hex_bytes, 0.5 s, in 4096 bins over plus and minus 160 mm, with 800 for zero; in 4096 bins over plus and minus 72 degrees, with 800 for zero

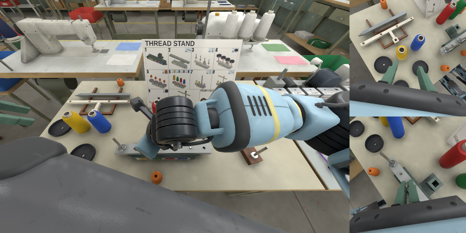R -91 351 164, -45 87 23, 46 0 89, 7. L -432 266 204, 34 87 36, 71 1 -70, 50. Base. Head 17 53. Camera 1219, 0 80 60, 100 0 0

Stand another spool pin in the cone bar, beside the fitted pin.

7FD80180C7FA7F37FDC3E8008008008008008008C3800800800800800
